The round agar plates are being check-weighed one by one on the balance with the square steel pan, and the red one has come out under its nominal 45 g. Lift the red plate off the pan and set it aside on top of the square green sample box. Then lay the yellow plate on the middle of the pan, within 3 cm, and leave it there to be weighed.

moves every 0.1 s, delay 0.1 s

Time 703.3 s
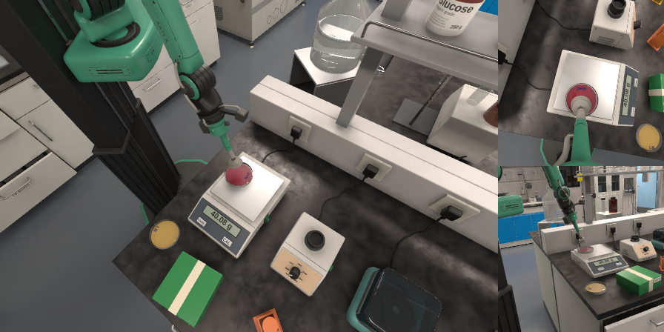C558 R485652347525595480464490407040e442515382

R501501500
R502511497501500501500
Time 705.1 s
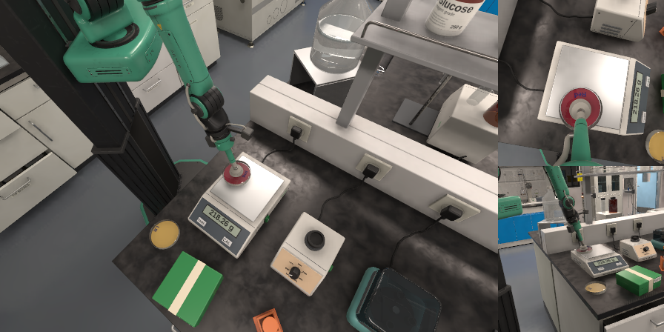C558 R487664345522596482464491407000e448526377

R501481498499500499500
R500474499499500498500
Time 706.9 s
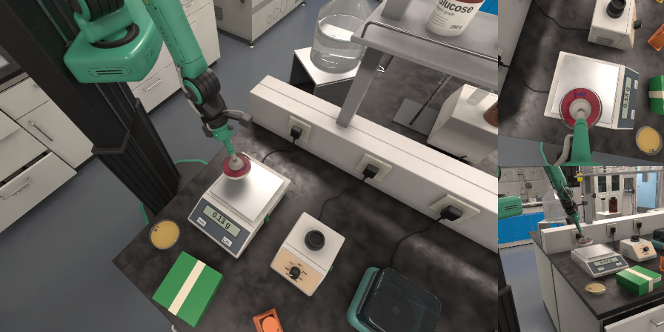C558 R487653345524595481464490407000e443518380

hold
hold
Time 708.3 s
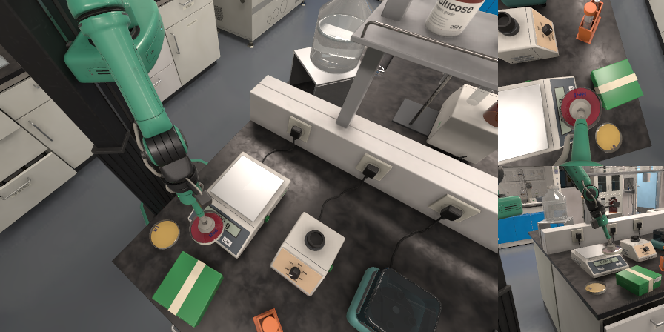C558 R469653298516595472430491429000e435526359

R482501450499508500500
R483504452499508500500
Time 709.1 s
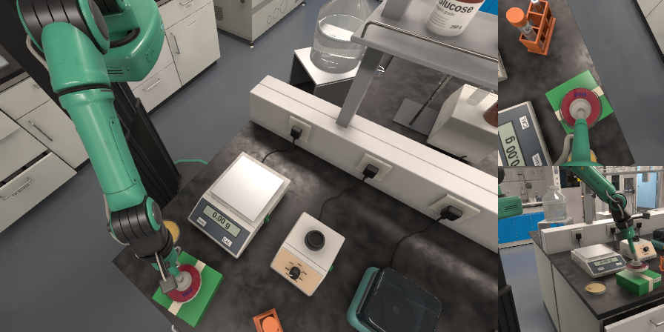C558 R455664266509596473419492443000e430547342

R501516498
R501511498499500500500
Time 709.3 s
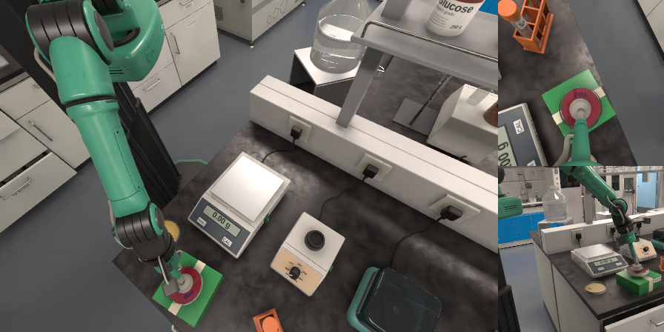C558 R455668265509596473419492443000e430551341

R501506498
Re499503503
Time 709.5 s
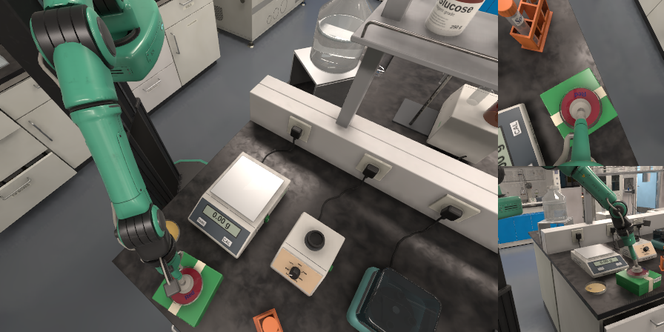C558 R455670265509596473419492443000e431553340

hold
hold
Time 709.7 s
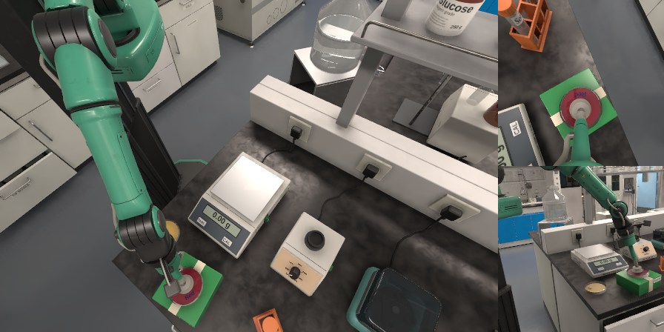C558 R455670265509596473419492443000e431553340

R501503499500500500530
hold
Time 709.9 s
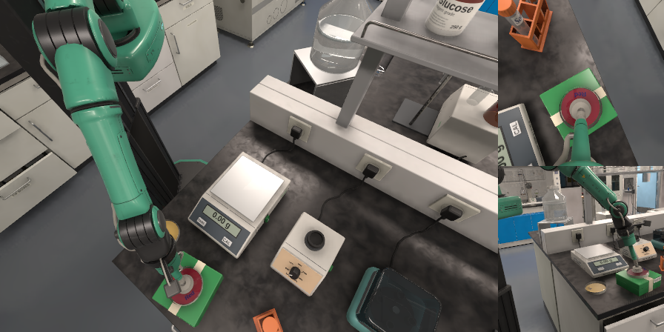C558 R455670265509596473419492443000e431553340

hold
hold
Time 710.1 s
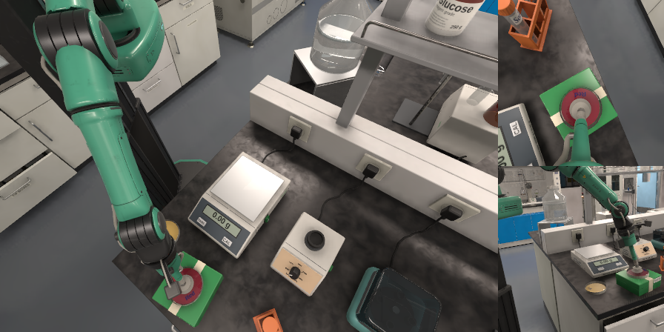C558 R455670265509596474419492442040e431554340

R500497501
R498487507498500500500
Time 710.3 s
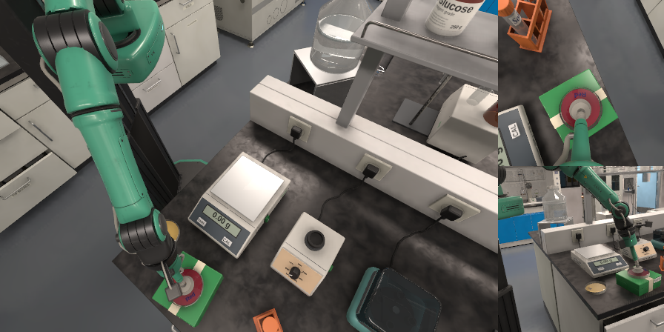C558 R455670264509596474419492442040e430553340

R495476513497501499500
R488472523497501499500
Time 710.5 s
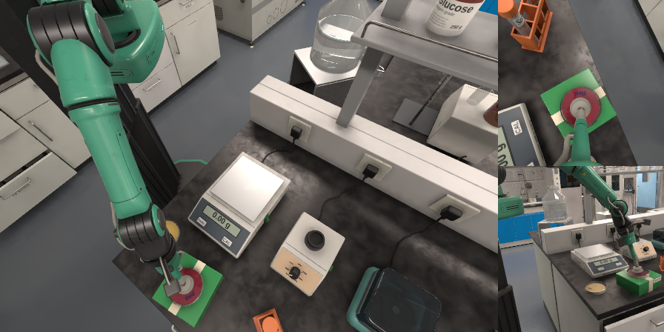C558 R454667266509596473419491443040e430550341

R481475533497501499500
R476486540498502499500
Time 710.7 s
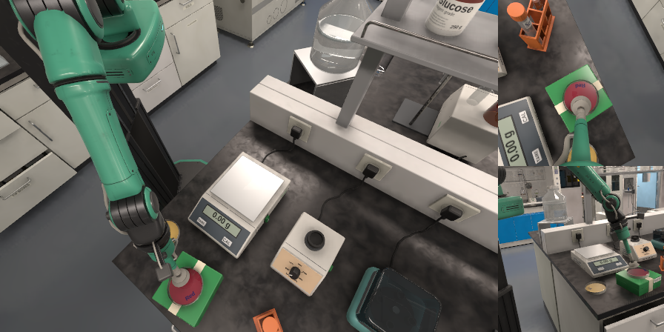C558 R451661272509595470418490444040e429542345

R473495543498503500500
R473501543499503500500
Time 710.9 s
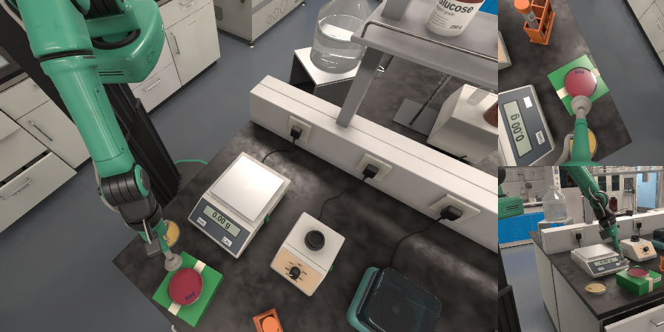C558 R446659281510594468417490445040e426534350

R473504543500503500500e488485519
R473507542500504500500e488492520
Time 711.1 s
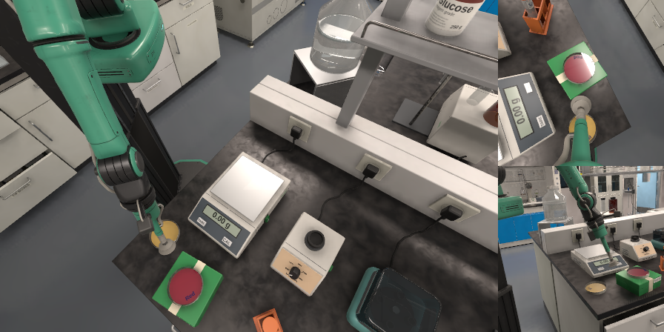C558 R440659290509594467416489447040e424529354

R474510540501504500500
R478516532501504500500
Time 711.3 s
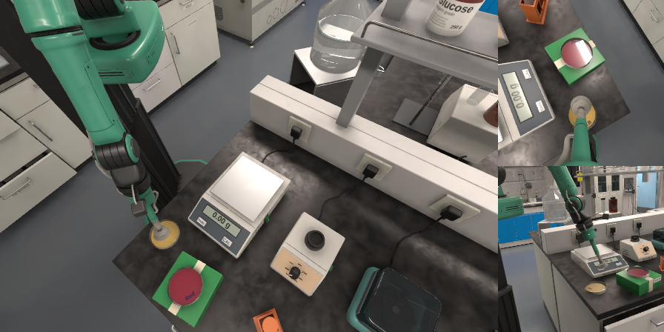C558 R436661297508594466414489449040e421527358

R484521522501503501500
R491522510
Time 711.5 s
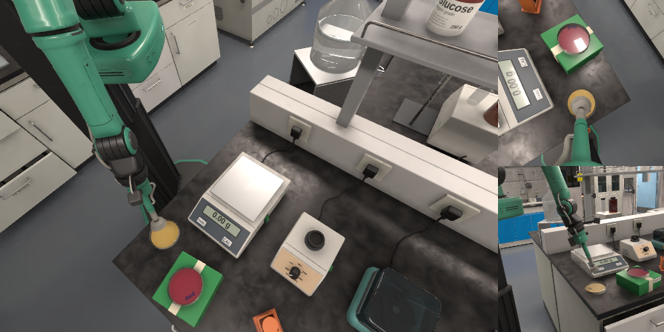C558 R431665306507594467413490452040e419527360

R497518500
R499511499501500500500
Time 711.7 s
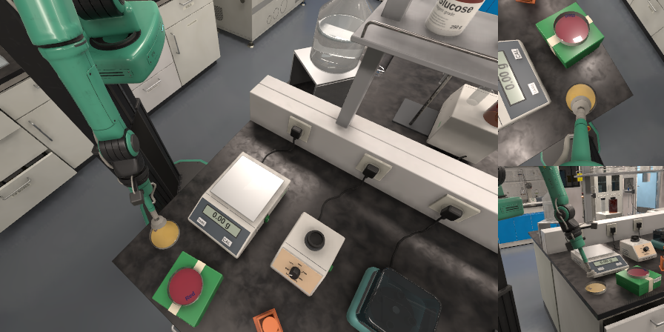C558 R429669307506594467413489453040e419530359

hold
hold
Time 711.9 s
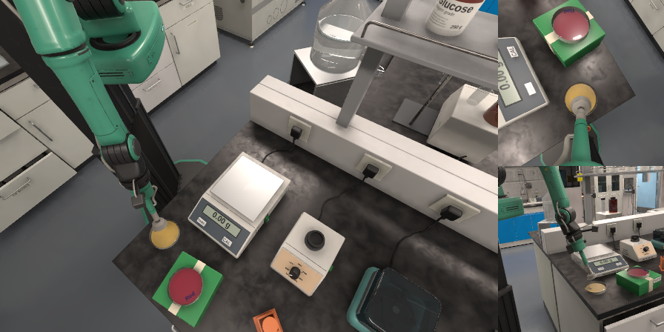C558 R429671307506594468412490453040e419533357

hold
hold
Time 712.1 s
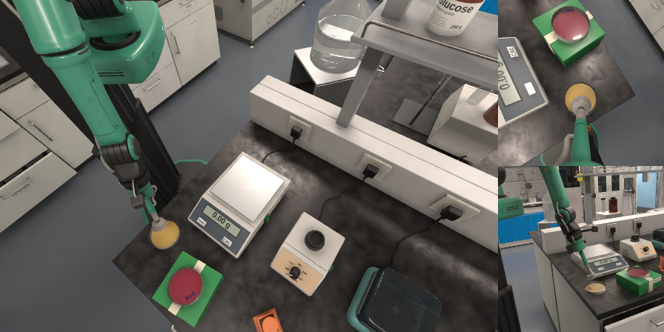C558 R429671307506594468412490453040e419533357

R501500500
R501505498
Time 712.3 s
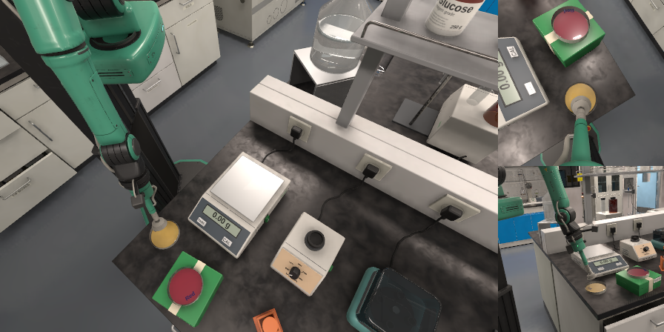C558 R429671307506594468412490453040e419533357

R501515495501500500500
R501521493502500501500
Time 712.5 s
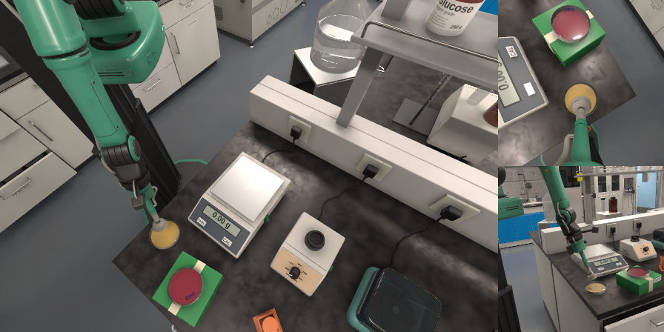C558 R429673306506595468412490453040e419533357

R502521493502500501500
R502517494
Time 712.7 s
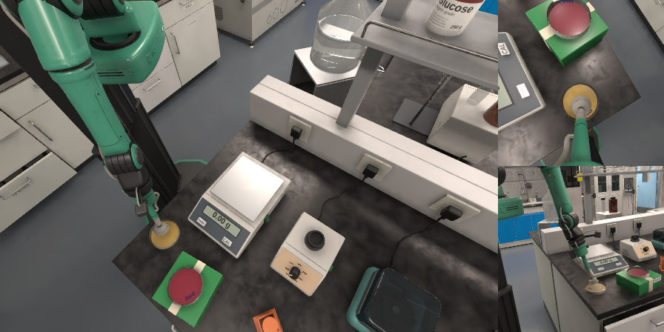C558 R429677305506595470413490452040e420538354

R501514497501500500500
R501509499
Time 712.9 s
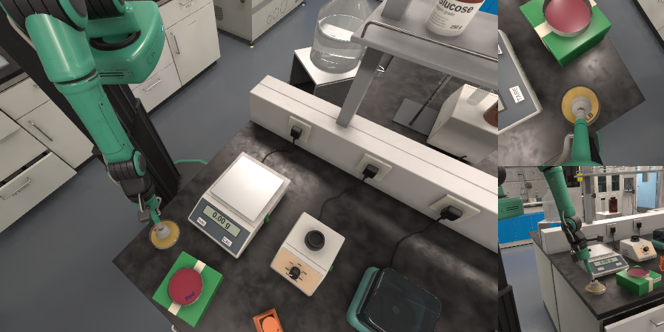C558 R430681303506595471413491452040e420541353

R500505500
R500502501
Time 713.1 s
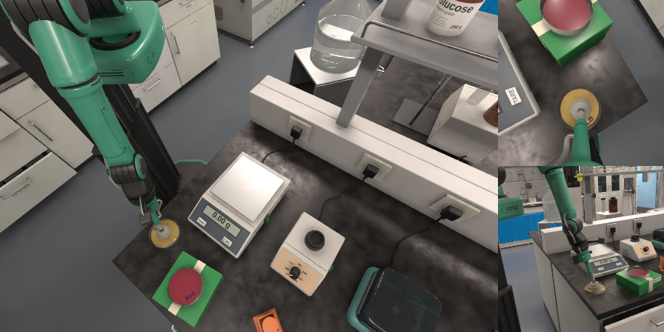C558 R430683303506596471412491452040e420543352

hold
R500500501500500500460
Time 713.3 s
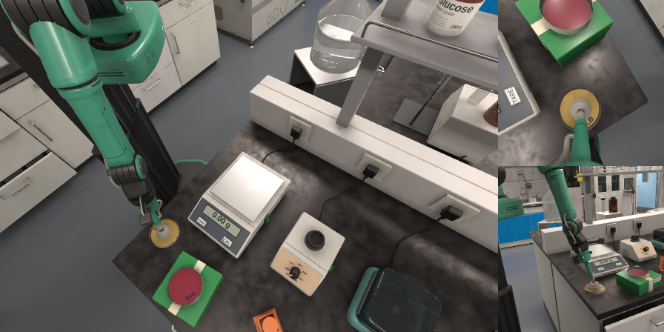C558 R430683303506596471413491452040e420544352

hold
hold
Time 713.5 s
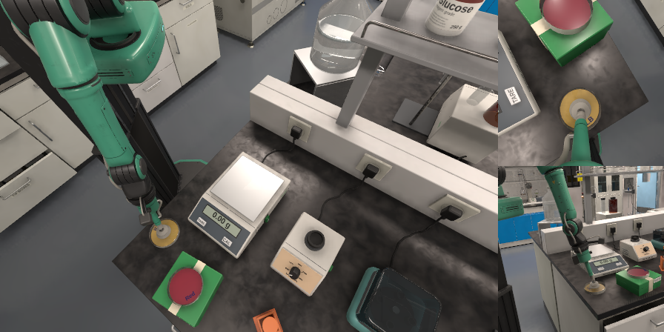C558 R430683303506596472413491452040e420544352

hold
hold
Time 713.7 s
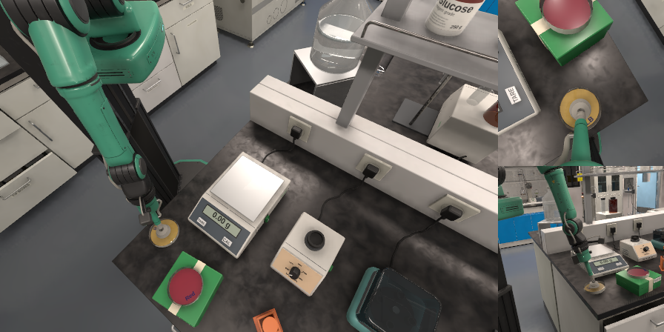C558 R429683303506596472413491452000e420543352

hold
R503494497
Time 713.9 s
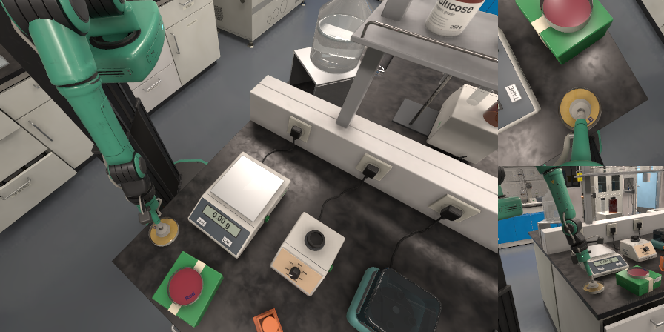C558 R429683304506596472413491452000e420544351

R502481497498500500500
R501469498
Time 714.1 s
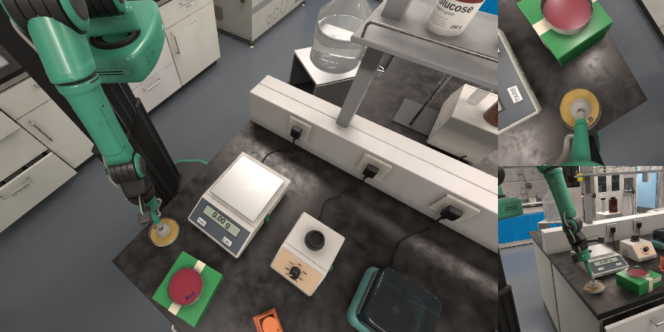C558 R430682304506596472413491452000e420543352

R501465500498500500500
R501472500498500500500
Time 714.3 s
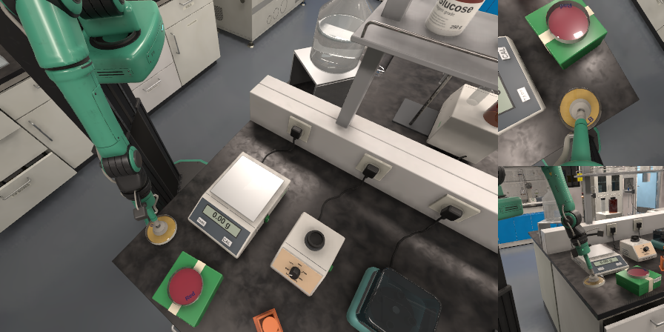C558 R430673303506596471413491452000e420537354

R501487499
hold
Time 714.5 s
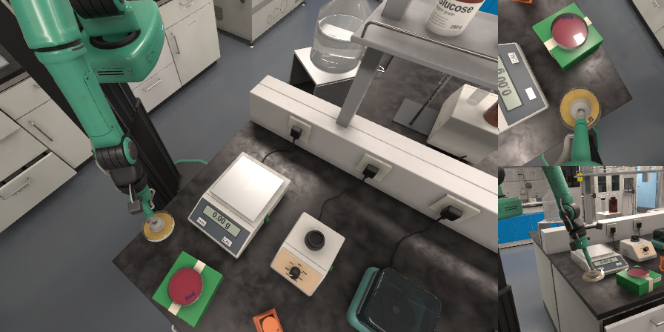C558 R430668304506595470413491452000e419532356

hold
R501501498498500500500
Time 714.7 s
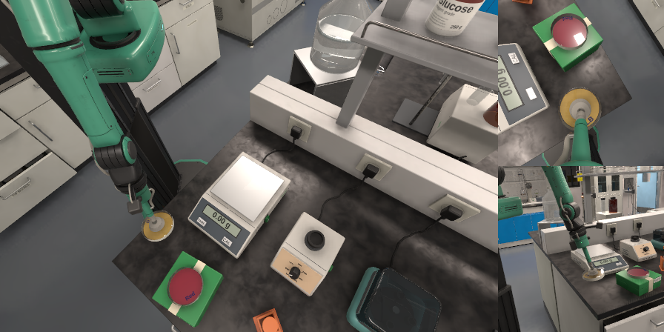C558 R430668304506595471413491452000e419531356

R501500499
hold
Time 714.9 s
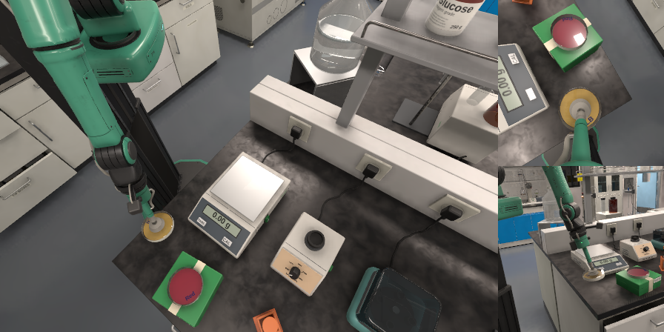C558 R430668303506595470413491452000e419531356

hold
R507488501498499500500
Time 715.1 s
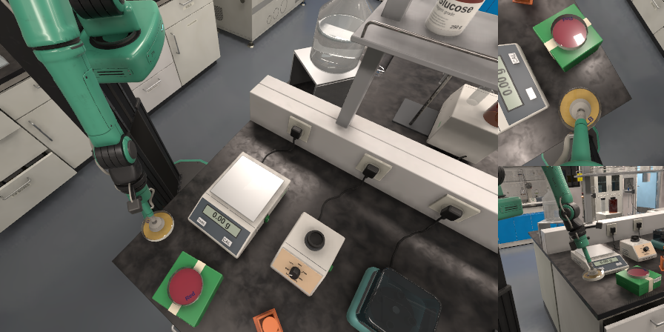C558 R429668304506595470413491452000e419531356

R514476504498497500500
R525471510499493500500
